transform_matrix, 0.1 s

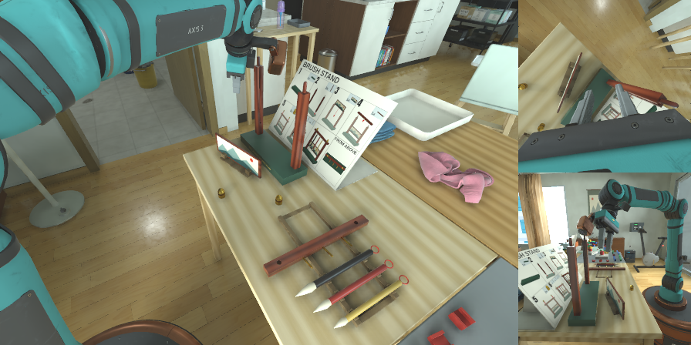R 776 222 277, 27 34 -90, 77 49 41, 40. Camera 250 -283 571, 58 47 -67, 62 -78 -1
matrix: -0.583 0.767 0.267 0.776 0.802 0.490 0.342 0.222 0.132 0.414 -0.901 0.277; gripper: 0.040

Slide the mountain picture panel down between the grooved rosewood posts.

matrix: -0.430 0.878 0.209 0.764 0.877 0.351 0.329 0.225 0.216 0.325 -0.921 0.260
